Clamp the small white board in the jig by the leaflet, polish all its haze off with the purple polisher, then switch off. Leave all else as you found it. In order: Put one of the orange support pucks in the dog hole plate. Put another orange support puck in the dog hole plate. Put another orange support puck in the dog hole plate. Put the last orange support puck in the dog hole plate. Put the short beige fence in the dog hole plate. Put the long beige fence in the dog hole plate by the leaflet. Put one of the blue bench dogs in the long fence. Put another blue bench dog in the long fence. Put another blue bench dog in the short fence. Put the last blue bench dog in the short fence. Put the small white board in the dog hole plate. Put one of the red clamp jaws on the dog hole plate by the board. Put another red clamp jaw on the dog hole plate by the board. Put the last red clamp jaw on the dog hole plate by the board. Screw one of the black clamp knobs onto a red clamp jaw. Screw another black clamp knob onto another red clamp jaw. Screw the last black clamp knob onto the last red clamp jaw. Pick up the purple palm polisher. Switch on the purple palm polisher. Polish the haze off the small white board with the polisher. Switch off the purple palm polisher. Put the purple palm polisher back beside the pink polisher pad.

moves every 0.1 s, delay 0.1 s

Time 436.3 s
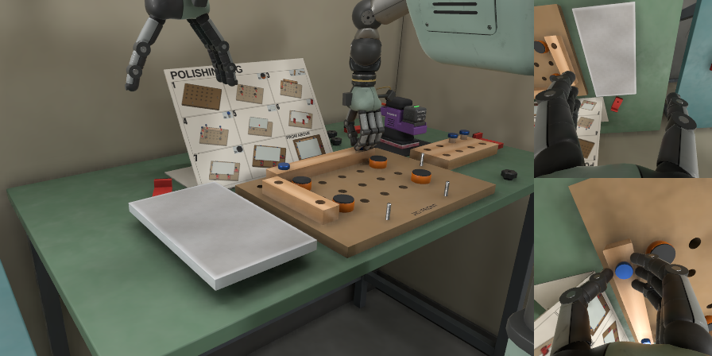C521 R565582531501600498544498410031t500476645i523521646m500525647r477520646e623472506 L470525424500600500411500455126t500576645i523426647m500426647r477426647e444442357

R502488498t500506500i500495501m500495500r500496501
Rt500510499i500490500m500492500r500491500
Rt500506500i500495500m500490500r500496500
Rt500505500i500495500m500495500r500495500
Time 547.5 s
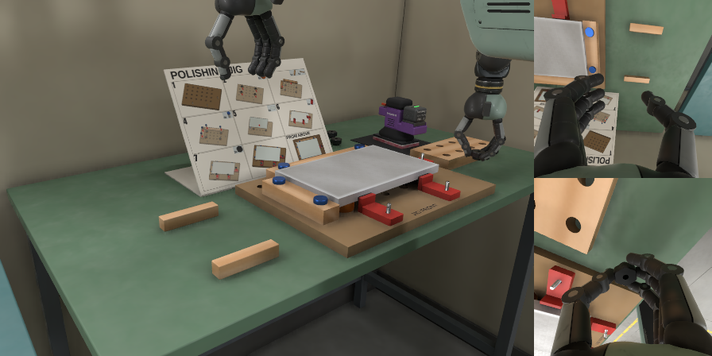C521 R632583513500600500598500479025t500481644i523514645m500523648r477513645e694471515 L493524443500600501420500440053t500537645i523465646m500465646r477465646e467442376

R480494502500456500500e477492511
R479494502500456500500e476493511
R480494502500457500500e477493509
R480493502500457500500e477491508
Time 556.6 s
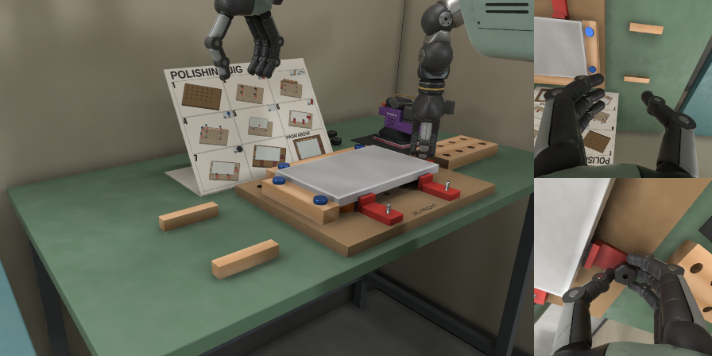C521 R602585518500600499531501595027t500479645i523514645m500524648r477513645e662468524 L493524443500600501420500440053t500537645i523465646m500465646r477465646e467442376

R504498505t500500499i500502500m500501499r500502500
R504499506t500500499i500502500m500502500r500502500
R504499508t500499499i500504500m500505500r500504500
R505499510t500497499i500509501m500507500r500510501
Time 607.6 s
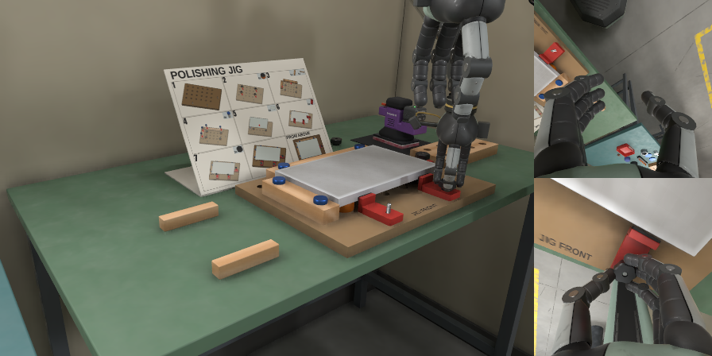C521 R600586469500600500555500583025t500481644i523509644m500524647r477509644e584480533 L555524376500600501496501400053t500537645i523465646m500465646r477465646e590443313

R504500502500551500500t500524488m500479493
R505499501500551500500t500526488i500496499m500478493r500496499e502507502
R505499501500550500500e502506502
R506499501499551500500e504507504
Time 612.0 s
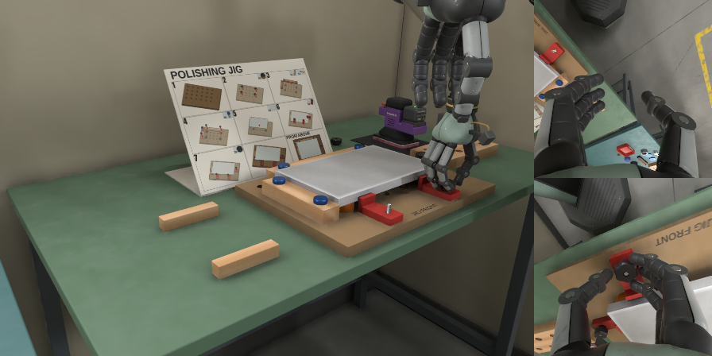C521 R602586471500600501406500467043t500473645i523525645m500533647r477524645e587486536 L555524377500600500496500400053t500537645i523465646m500465646r477465646e590443313

Ri500500501m500496500r500501501
R501495499m500496500
R499489496m500496500
R499490496500488500500m500497500
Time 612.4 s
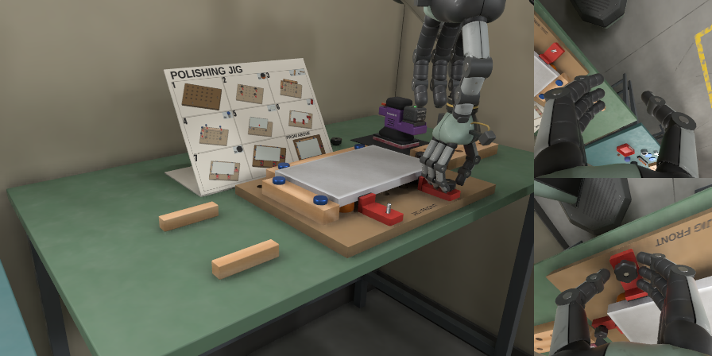C521 R601585470500600500406500467040t500472645i523527647m500530647r477527647e586484535 L555524377500600500496500400053t500537645i523465646m500465646r477465646e590443313

R501495498500469500500
R501498500500457500500
R502499500500454500500e497491497
R502500500500454500500
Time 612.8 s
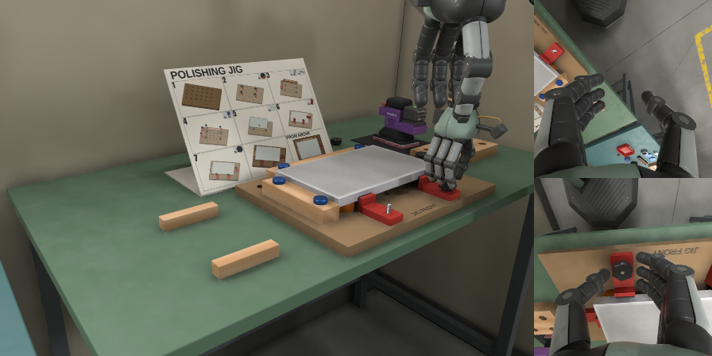C521 R601583469500600500431500427038t500472645i523527647m500528647r477527647e585481534 L555524377500600501496501400053t500537645i523465646m500465646r477465646e590443313

R502500500500453500500
R502499500500453500500
R502499501500453500500e498491496
R502500501501453500500
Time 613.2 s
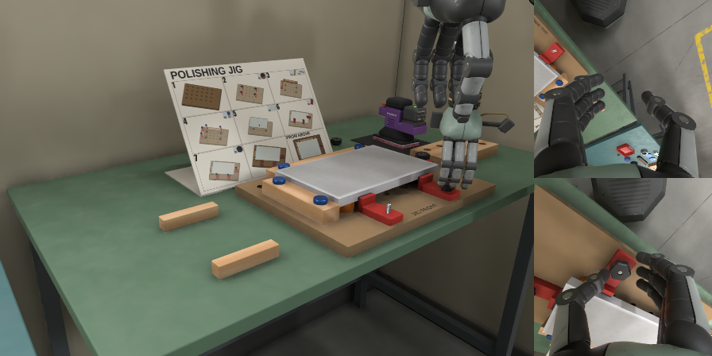C521 R602583469500600500494500400038t500472645i523527647m500527647r477527647e584479532 L555524377500600500496500400053t500537645i523465646m500465646r477465646e590443313

R502500501501453500500
R502499501500455500500
R502499501500454500500e498491497
R502503501500465500500
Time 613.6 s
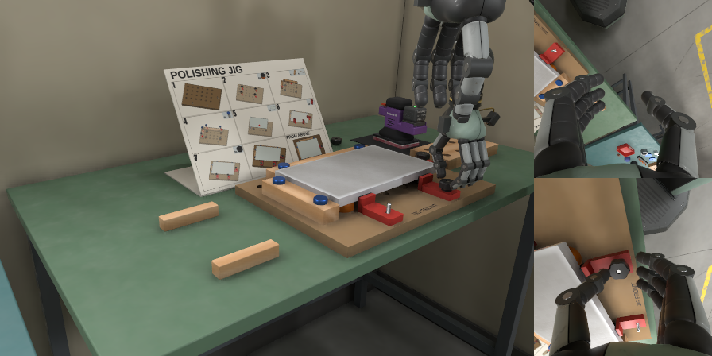C521 R602583469500600500566500425038t500472645i523527647m500527647r477527647e583475531 L555524377500600501496500400053t500537645i523465646m500465646r477465646e590443313

R501509501500484500500m500499500
R501509501500497500500i500496500m500496500r500496500
Rt500500501i500493500m500492500r500493500
R502501500t500500501i500490500m500490500r500490500
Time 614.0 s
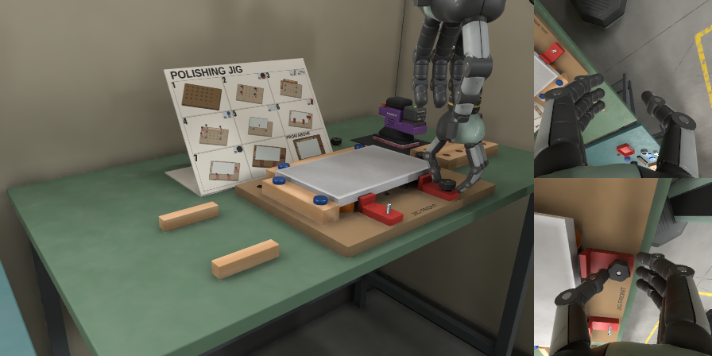C521 R602586469500600500576500435037t500470645i523526647m500526647r477526647e583477530 L555524377500600500496500400053t500537645i523465646m500465646r477465646e591443313

R502500500t500501500i500489500m500488500r500488500
Rt500505499i500500499m500500499r500500499
Rt500514496i500499498m500498498r500499498
Rt500523492i500496497m500495497r500496497
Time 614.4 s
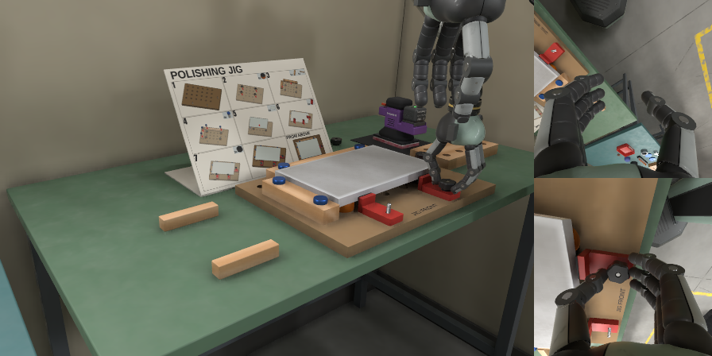C521 R602586469500600500576500435029t500471645i523518646m500518646r477518646e583477530 L555524377500600501496500400053t500537645i523465646m500465646r477465646e591443313

Rt500527489i500491496m500491496r500491496
Rt500526489m500491496
Rt500526490i500492498m500486496r500492498
Rm500485495
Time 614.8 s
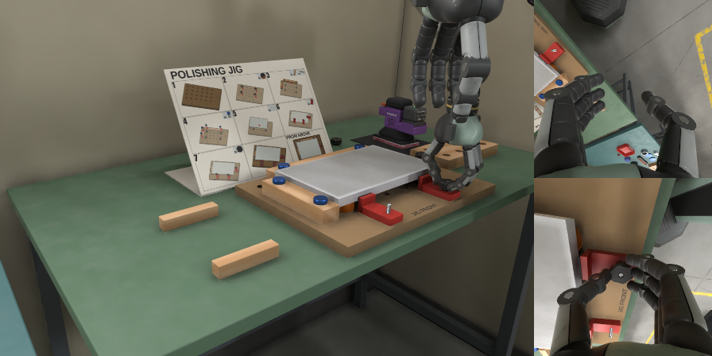C521 R601586470500600500576500435025t500476644i523510642m500519645r477510642e583477530 L555524377500600500496500400053t500537645i523465646m500465646r477465646e591443313

Rt500524491m500484495
hold
hold
R505498497499519500500
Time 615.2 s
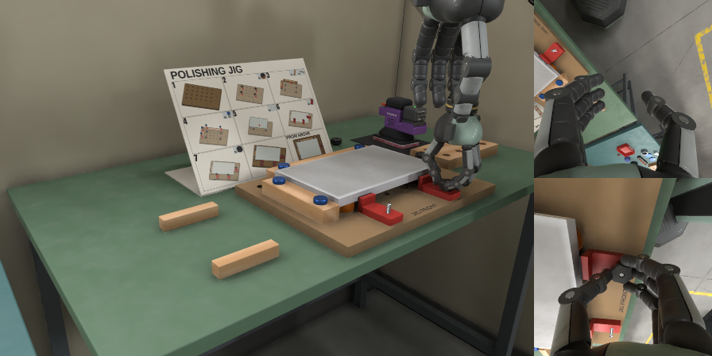C521 R601586470500600500574501433024t500477644i523506642m500519646r477506642e583477530 L555524377500600500496500400053t500537645i523465646m500465646r477465646e591443313

R505498497499539500500
R505499497499546500500e502507503
R505499497499547500500e502507502
R505499497499547500500e502507502
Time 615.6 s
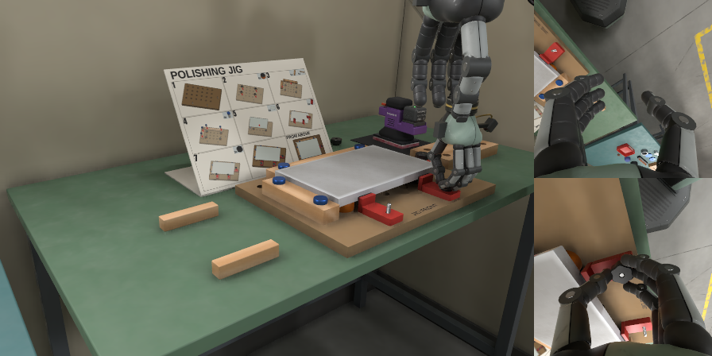C521 R601586470499600500516500401024t500477644i523506642m500519646r477506642e584480532 L555524377500600500496500400053t500537645i523465646m500465646r477465646e591443313

R506498497499548499500t500523490m500483494
R506498497499548499500
R506499497499548500500
R506499497499548500500m500482493
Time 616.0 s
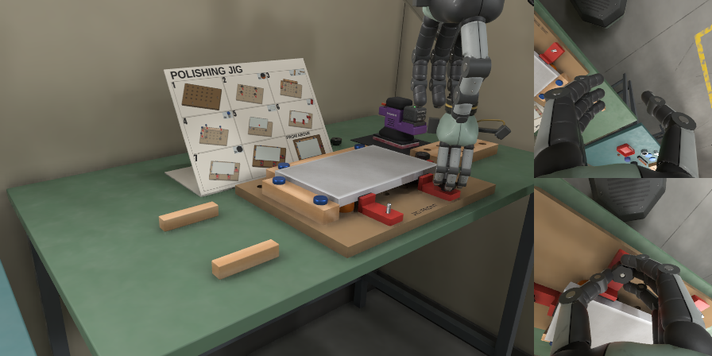C521 R601586470499600500455500411024t500478644i523506642m500520646r477506642e586484534 L555524377500600500496500400053t500537645i523465646m500465646r477465646e591443313

R506498496499547499500t500524490i500498500m500478493r500497499e502506501
R505498496499546499500r500496499
R505498496500543500500t500522491m500476492
R504499496500529500500
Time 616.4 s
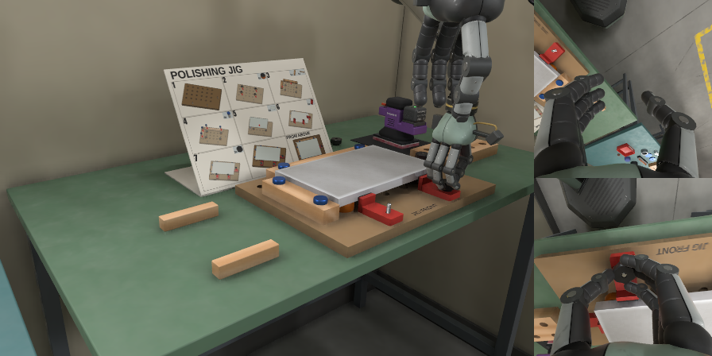C521 R601586470499600501407499462025t500480644i523505642m500522647r477508643e587487535 L555524377500600500496500400053t500537645i523465646m500465646r477465646e591443313

R504499496m500474491r500494498
R504499496499503499500
R501499500500500500500
hold
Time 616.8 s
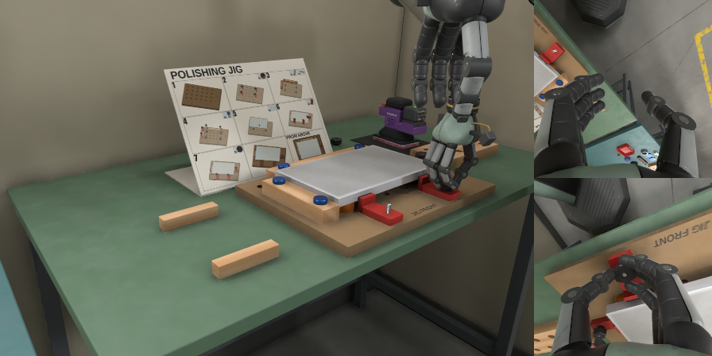C521 R601586470499600501406499465025t500480644i523504642m500522647r477506643e587487536 L555524377500600500496500400053t500537645i523465646m500465646r477465646e591443313

hold
hold
Rm500473490
R501500501500500500500
